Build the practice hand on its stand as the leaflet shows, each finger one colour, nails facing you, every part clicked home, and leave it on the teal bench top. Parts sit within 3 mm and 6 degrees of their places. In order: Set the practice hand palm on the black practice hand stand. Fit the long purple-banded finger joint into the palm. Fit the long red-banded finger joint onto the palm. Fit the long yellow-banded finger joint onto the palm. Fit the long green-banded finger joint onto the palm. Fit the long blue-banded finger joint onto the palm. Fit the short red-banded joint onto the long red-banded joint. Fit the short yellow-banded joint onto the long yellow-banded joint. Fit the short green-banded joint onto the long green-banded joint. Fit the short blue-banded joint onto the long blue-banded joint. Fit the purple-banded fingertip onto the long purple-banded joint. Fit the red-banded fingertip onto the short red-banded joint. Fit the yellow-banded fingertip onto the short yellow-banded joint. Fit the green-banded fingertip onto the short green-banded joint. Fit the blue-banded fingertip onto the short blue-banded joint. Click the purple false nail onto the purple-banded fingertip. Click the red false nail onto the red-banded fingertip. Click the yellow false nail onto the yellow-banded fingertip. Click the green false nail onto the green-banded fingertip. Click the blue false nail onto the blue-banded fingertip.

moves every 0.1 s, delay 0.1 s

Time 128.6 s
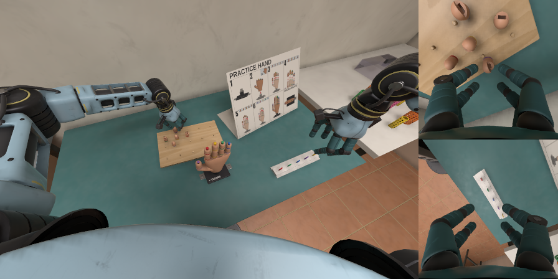C555 R587591309500600500513500599045t519469631i519531631m481531631r481469631e627543244 L459631359506598517406500534033t519525631i519476631m481476631r481524631e403552299

L499503499
hold
hold
L500499499
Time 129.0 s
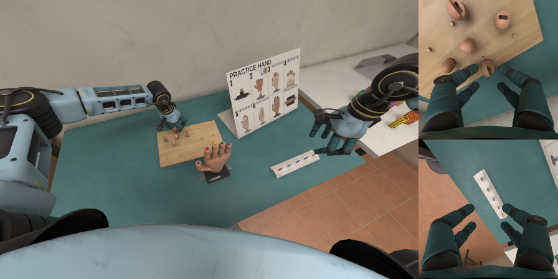C555 R587591309500600500513500599045t519469631i519531631m481531631r481469631e627543244 L459632359506598517406500534033t519525631i519476631m481476631r481524631e403553299

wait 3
L500499499
hold
hold
L500500499t500495500i500505500m500505500r500495500
hold
L500500499t500495500i500505500r500495500
L500499499t500495500i500505500m500505500r500495500
